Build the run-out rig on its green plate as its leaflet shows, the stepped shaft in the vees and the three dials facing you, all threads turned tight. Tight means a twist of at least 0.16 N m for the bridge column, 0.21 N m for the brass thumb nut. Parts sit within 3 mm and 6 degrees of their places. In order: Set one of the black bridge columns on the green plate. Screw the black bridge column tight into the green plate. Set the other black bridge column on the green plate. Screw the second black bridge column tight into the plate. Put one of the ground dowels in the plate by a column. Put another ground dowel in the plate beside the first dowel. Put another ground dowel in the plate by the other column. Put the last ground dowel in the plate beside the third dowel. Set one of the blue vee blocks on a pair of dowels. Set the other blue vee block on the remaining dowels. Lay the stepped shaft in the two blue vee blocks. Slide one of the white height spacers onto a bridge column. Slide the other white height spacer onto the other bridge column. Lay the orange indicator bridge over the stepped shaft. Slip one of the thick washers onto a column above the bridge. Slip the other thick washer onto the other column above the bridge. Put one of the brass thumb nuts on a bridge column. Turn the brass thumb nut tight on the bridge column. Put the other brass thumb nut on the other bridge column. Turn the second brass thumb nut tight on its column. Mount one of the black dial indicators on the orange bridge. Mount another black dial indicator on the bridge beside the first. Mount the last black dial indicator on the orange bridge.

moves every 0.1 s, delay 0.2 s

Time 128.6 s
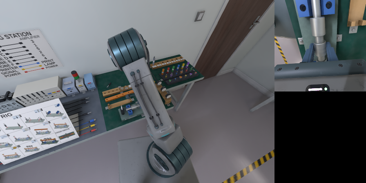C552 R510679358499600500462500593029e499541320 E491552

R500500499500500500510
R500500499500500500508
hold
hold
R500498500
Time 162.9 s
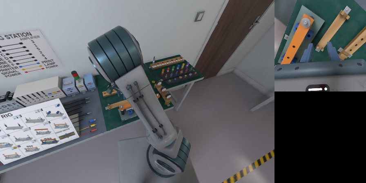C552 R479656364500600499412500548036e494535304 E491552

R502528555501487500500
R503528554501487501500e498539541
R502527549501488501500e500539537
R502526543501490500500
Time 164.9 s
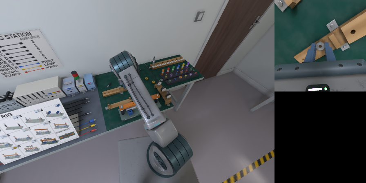C552 R481687408499600499401500514022e491571341 E491552

R502489499500499500500
R505477497500497500500
R514464491500493500500
R524457485500489500500
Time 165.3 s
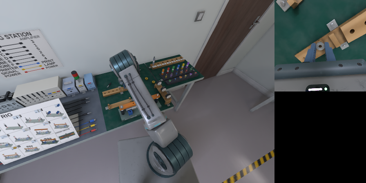C552 R482684407499600499401500513022e491569341 E491552

R536459479500483500500
R544466474499479500500
R549474471499477500500
R551479469499476499500
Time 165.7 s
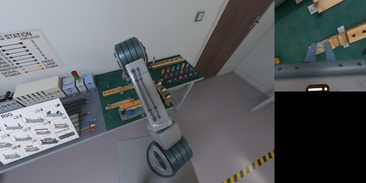C552 R493667400499600500400499493022e499554334 E491552

R553483468500475499500
R553486468500474500500
R553487468499474500500e533477480
R552488469499475500500
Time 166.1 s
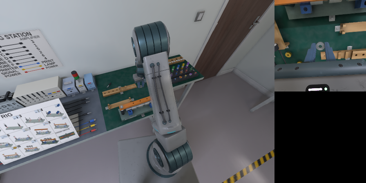C552 R516658387499600500409500458022e515539326 E491552

R548490471500477499500
R542494474500480499500
R529500482499486500500
R518506490499491500500
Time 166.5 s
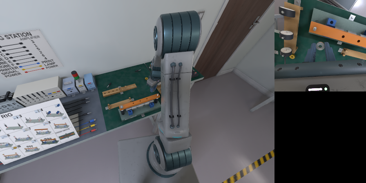C552 R535654376499600500427500432022e529530317 E491552

R508506496
hold
hold
hold
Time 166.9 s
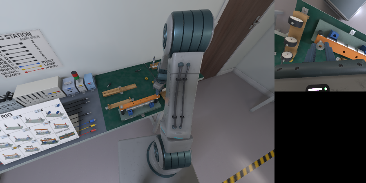C552 R544655370499600499438499421022e534529315 E491552

hold
R500502500
R500505500
R500506500
R500506500
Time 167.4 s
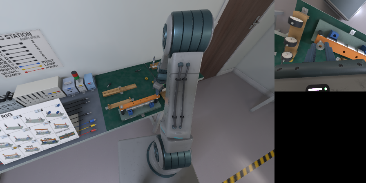C552 R544656371499600499438499421022e534529316 E491552

R500505499
R500505500
R500506500
R500506500
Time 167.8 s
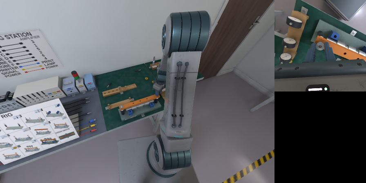C552 R544658370499600499438499421022e534530318 E491552

R500506500
R500505500
R500505500
hold
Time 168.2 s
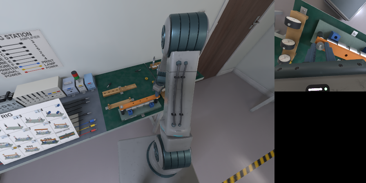C552 R544661370499600499438499421022e535531320 E491552

hold
R500502500500500500510
R500502500500500500509
hold
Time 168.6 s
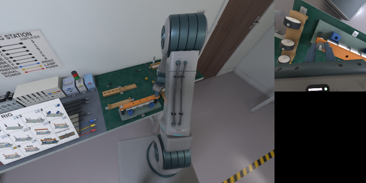C552 R544662371499600500438499421022e535531320 E491552

hold
R500499500
R500488500500499500500
R499475504500498500500
R497469514500493500500
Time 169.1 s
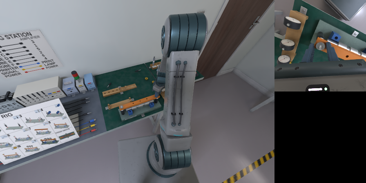C552 R544661371499600499438499421031e535531320 E491552

R494474527500486500515
R491490544500477500500
R488506556500470500500
R487519560500467500500
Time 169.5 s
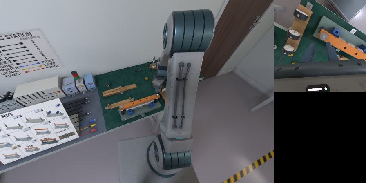C552 R542650377500600500447499415044e535529316 E491552

R487527560500468500500e500539548
R487531559501468500500
R486533559501468500500
R487534559501469500500
